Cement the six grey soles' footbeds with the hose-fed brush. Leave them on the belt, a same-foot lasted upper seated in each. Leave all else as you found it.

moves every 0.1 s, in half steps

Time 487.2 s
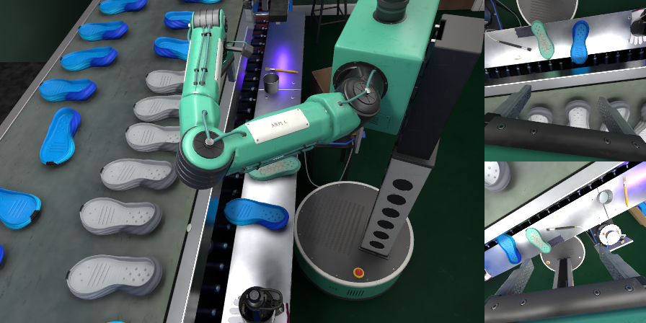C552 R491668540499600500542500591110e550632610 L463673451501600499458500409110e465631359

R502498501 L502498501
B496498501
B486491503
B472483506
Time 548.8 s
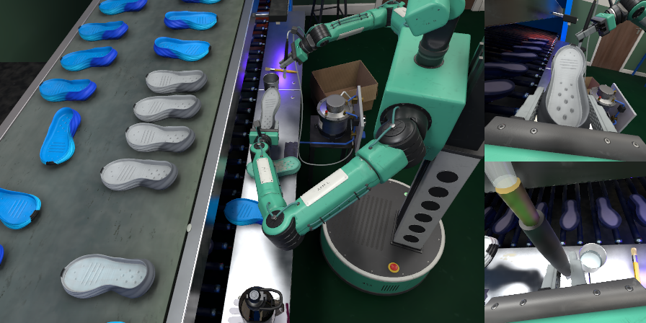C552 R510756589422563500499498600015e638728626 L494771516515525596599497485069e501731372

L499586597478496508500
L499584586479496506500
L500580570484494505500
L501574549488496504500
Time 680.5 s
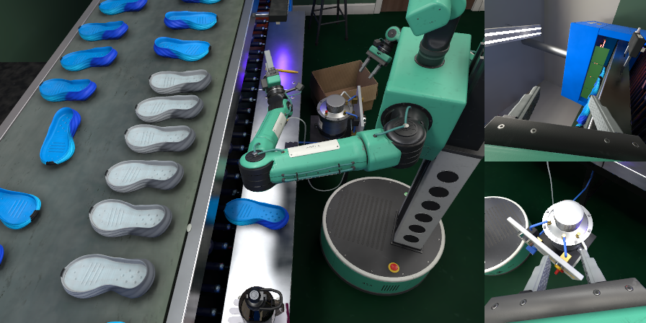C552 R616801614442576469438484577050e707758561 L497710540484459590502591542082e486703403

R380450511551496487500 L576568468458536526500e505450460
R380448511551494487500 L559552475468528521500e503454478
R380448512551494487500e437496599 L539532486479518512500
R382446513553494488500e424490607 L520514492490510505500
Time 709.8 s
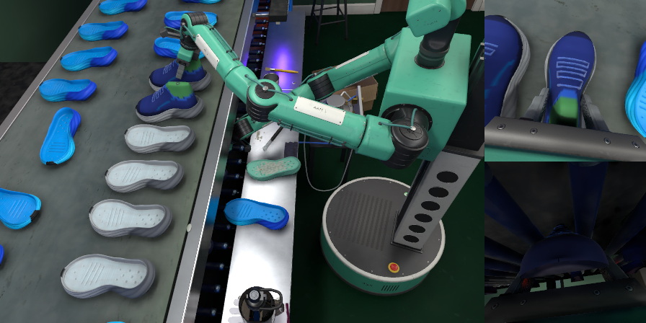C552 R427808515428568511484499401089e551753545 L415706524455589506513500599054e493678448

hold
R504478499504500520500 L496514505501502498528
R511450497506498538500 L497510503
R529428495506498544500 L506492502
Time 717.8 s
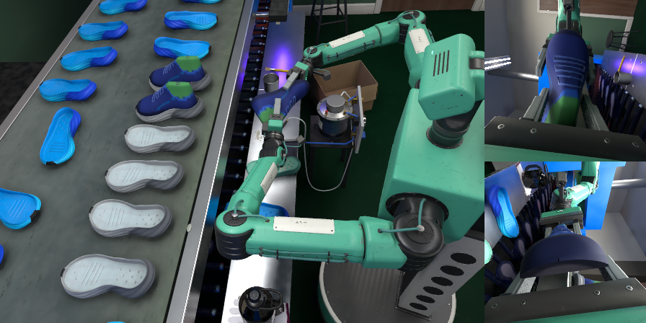C552 R509720496445510417507401484089e631701557 L504724489514488598494599513054e473696352

hold
hold
hold
hold
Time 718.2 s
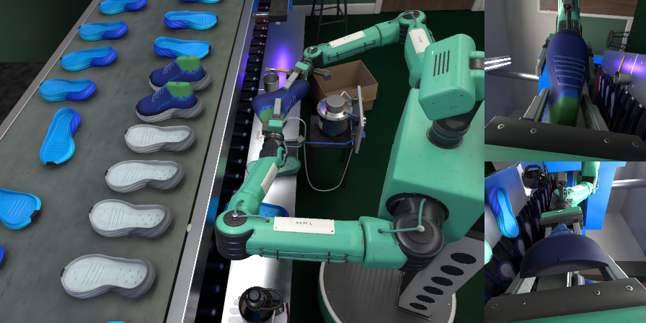C552 R509720496445510417507402484089e631701557 L504724489514488598494599513054e473696351

R501492490497498503521
R501494490
hold
hold
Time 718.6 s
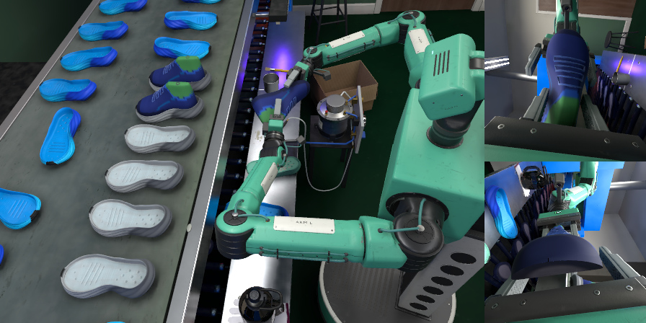C552 R509719495446508416508401485110e631701557 L504725490514489598495599512054e473696352

L501492498502500501500
R504498508 L494492492
R508494528 L487492481
R515490556 L475494466
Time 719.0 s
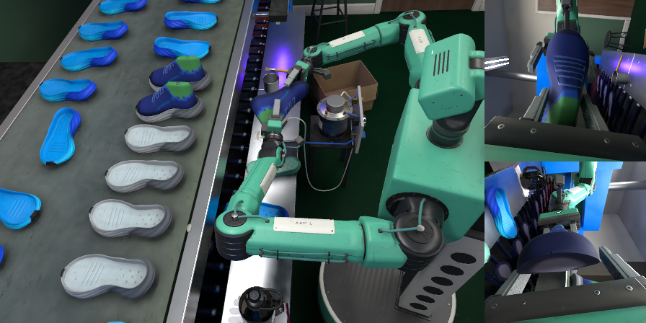C552 R510719498446508416508401486110e632701557 L503725488514489598494599512054e472696350

R520488578502500501500 L467494455503498499500
R511496580512504502500 L460482449504492487500
R494510563527512507500 L462460449508486469500e499504447
R475528538542518512500e500498500 L463438452512478451500e501496454
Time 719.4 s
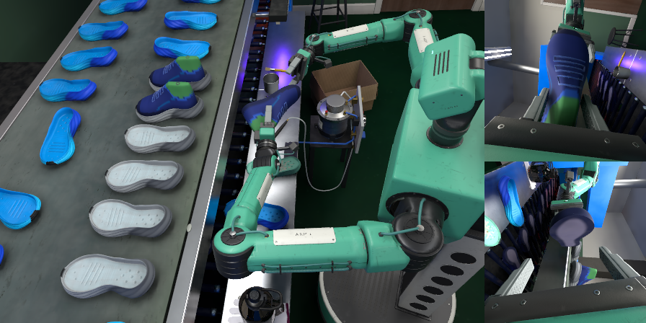C552 R511719513442514419510403476110e636700556 L495722479508486599504599514054e472697339

R458542518553522518500e491494503 L465418453516470440500e503484461
R446554497552520526500 L467412453516466434500e503478472
R438558477547516535500 L468412451517466430500e503472473
R435566461539510541500 L463420452517468432500e503476478
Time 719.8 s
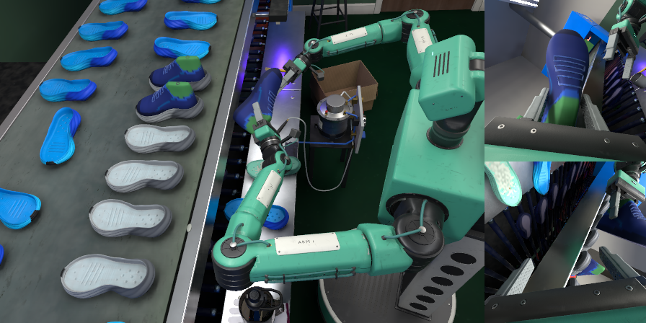C552 R501730514428527436521421443110e633701557 L487706469475480595543586529054e473692332

R434564451530504544500 L458428454520472435500e504480482
R435568442525500546500 L449436456521472437500
R432572437522500547500e429604487 L435442455523472436500
R432574433523502546500e429618474 L423442453527470433500
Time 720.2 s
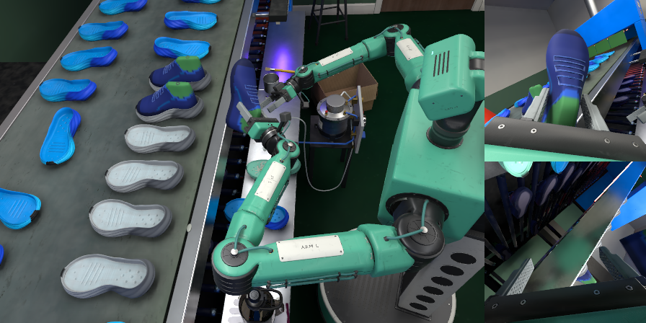C552 R486744503420514441542444429110e620716556 L476693460447488584568553550054e474687327

R431576430526508536500e432624463 L409448451532470430500
R431578428530516525500e437620454 L403454449534468431500
R432578431533528509500 L400458447531468432500
R434580433534538492500 L400458447529468432500
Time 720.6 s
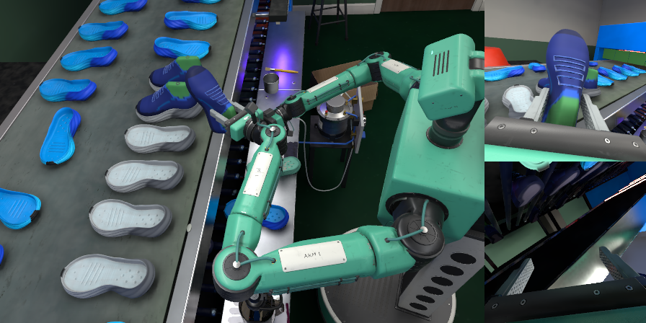C552 R472761489413510453542468415110e607739547 L456685450427505568568504573054e475685322

R435578436535546482500 L399462449527466433500
R437576437537550479500 L397468449523464436500
R440574440535550478500 L393474449517464436500
R448566447530546479500 L390478451513466437500
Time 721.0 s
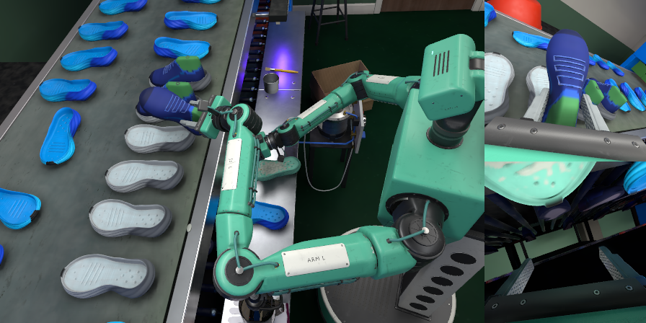C552 R460776478405528484512485402110e587751535 L436680441420530552543467584054e475681322

R465548459524534485500 L396480452511466441500
R479526474516522491500 L409482457510468446500
R493510489 L433484467507476460500
L458486480504484476500
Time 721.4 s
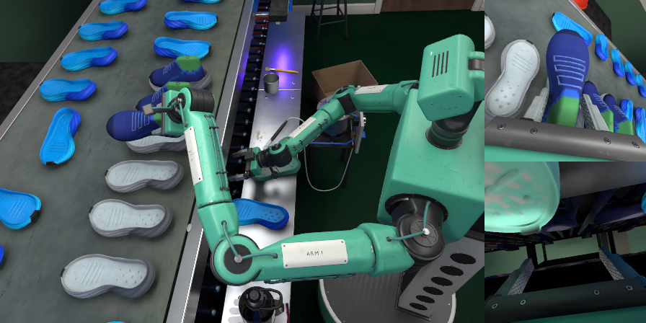C552 R452785471408538510489499401110e575757524 L415677432430561537503451587054e475677328

R504498501500500500500 L482490492501492490500
R502496501
L504496499
hold
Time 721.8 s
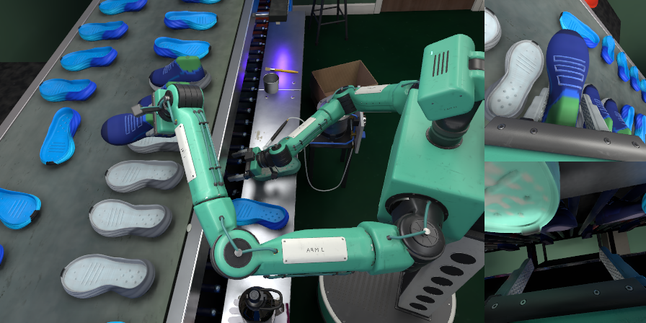C552 R452785471408538510489500401110e575756525 L410676430434567534494450586054e475676330

hold
hold
R502498501
R501498503
hold
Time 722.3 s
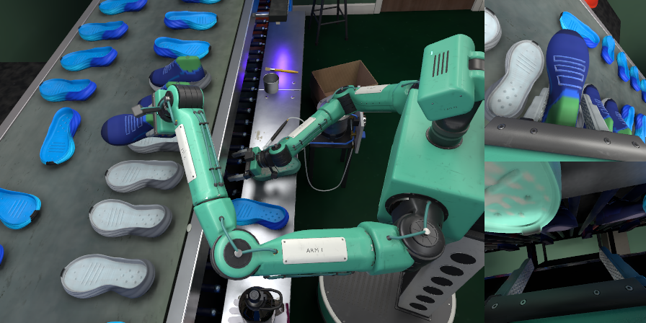C552 R452785471408538510489500401110e575756525 L410677430434566534495450586054e475676330

hold
hold
R477514507 L476520484477508505500
R449530513 L446546465453514508500
R425544517500498487500 L425566452440518509500
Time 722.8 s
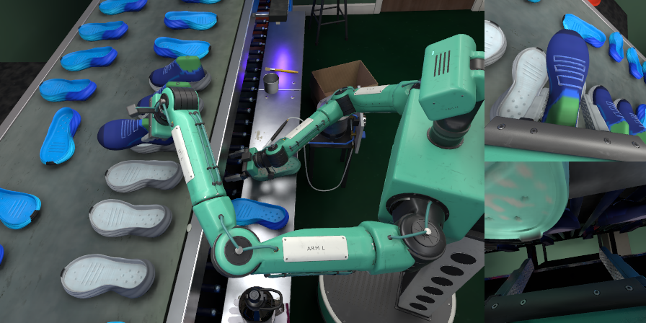C552 R447789473408538510489500401110e573757522 L405682427434570527500465594054e475676331

R417548514498498474500 L430568451439518511500
R415546514496500461500 L456562460453514509500e499506510
R423546510496500456500 L488550473471508505500e497512501
R437544506496500463500e413454439 L520528484488504504500e498510487
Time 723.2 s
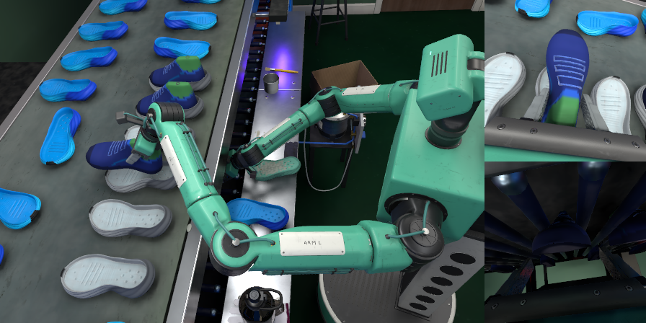C552 R429799475420560508490500400110e554746514 L394696419432573509511498599054e474677333

R454548504496502473500 L539512490e501508479
R474540502496502486500 L549500493e501506477
R489526503499500496460 L550498496500500500500e502502482
R499516502500500500460 L541502497499500496500e501502492
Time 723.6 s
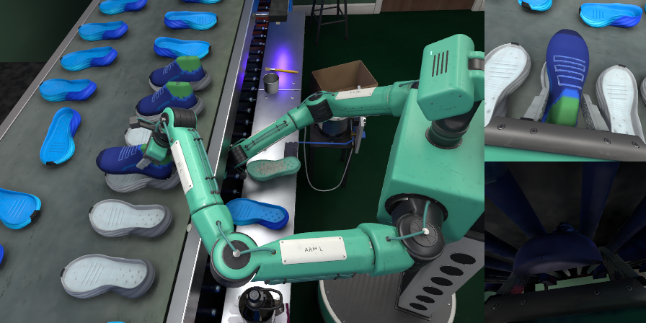C552 R421808476428569507490500401100e545744505 L402699417432573509512499599054e475678327

R502508501500500500460 L528508499498500487500e500500506
R502506501500500500490 L504518499498500476500
R502506501500500500490 L491524503496500469500
R502506501500500500490 L488526504497502472500
